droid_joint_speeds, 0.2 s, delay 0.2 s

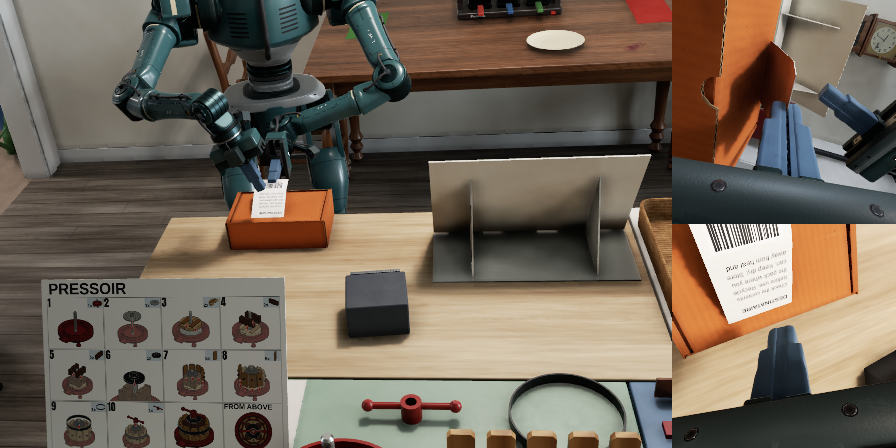R joints 65 23 -60 74 74 -83 56, 571 -72 159, 9 36 -93, 22 90 37, 0. L joints 57 15 -110 102 -32 -83 17, 474 -40 114, 96 -24 -15, 15 -3 99, 0. Torso joints 423. Base. Camera 2182 -54 1021, -85 7 -52, 14 98 -9

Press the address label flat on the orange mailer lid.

[-0.16, 0.02, -0.04, 0.04, -0.09, 0.14, -0.01, 1.00, -0.07, -0.03, -0.03, -0.12, -0.07, 0.04, 0.08, 1.00, 0.000, 0.000, 0.000, 0.00]
